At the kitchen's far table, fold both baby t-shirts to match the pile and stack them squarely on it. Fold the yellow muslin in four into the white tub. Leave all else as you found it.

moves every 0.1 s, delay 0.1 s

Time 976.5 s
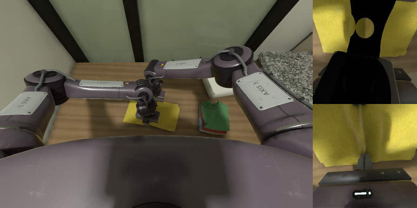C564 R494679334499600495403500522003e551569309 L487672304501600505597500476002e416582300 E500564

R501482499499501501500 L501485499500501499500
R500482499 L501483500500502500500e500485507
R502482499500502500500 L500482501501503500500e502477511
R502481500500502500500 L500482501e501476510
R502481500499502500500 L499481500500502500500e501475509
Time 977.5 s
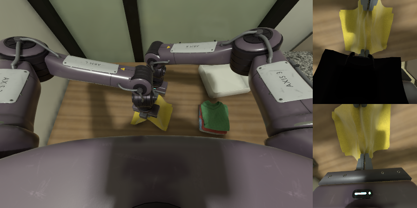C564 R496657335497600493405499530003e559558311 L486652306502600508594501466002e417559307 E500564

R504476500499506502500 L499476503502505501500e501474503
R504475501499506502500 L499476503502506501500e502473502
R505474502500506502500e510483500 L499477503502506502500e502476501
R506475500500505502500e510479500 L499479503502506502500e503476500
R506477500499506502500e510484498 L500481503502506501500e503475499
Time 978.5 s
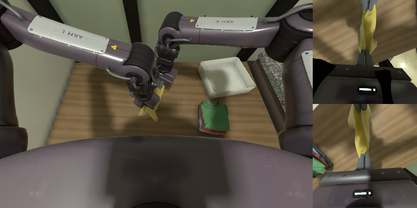C564 R501634337487599495415492552003e573545309 L485632311499599514583509445002e419535307 E500564

R507486499502509503500 L501488505503509502500e501488498
R508488500502509502500 L500488505502508502500e500491498
R508488500501508502500 L500489505502508502500e499492498
R508488500501508503500 L500490506503508502500
R508489499501509503500 L500490505503508502500
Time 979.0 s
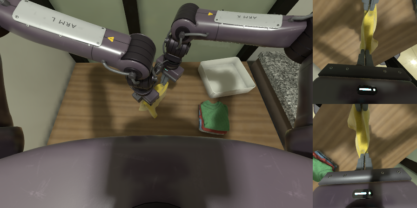C564 R506627337481598500426486566003e584544305 L485625315498598520571515431002e420527306 E500564

R507489499502509503500 L500490505502509502500
R507490499502508502500 L500490506502509502500
R507490499501508502500 L500490506503508501500
R506490500501509503500 L499491506503508501500
R505490500502509503500 L499491506503508501500
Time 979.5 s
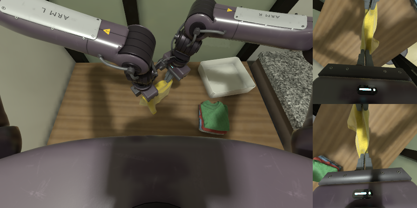C564 R510622337477597506438481576003e590544301 L485620319499597524560520422002e419524305 E500564

R505491499502508502500 L500491506503507501500
R505491499503508501500 L501491505503507502500
R506491499503508501500 L501491505503508502500
R505491499502508501500 L501492506502508501500
R505492499502508501500 L501492506502507501500
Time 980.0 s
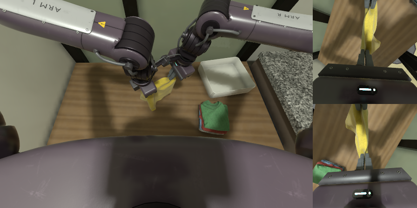C564 R513617338475596514452475584003e596543298 L486616322500596529547526416002e418521303 E500564

R504492499503507501500 L500492505503507501500
R504492499503507501500 L500493505503507501500e498495497
R504493499503507501500 L501493505502507501500e498495497
R503493498502507501500 L501494505502507501500e498497498
R504493498502507500500 L501494505503506501500e497499499
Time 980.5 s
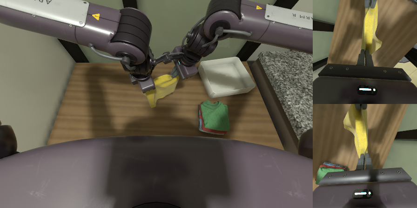C564 R515613338476594523466470589003e600542295 L486612326503594533534531411002e417518301 E500564

R503494498502506500500 L501494505503506500500e497498498
R502494499502506501500 L501494504502506500500
R503494498502506501500 L500495504502506501500
R503495498502505501500 L501495504502505501500
R503496498502505501500 L501495504502505501500
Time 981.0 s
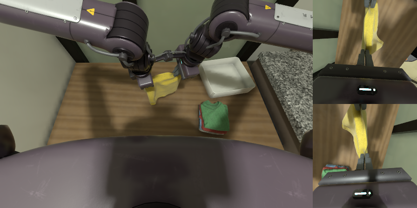C564 R517610337478593529476466591003e602542293 L487609329506593537523535409002e416517300 E500564

R502496498502505500500 L501495504502505501500
R502496498502505500500 L500496503502505500500
R501496498502504501500 L500497503501504500500
R500497498501503500500 L500498501
R500498499500501500500
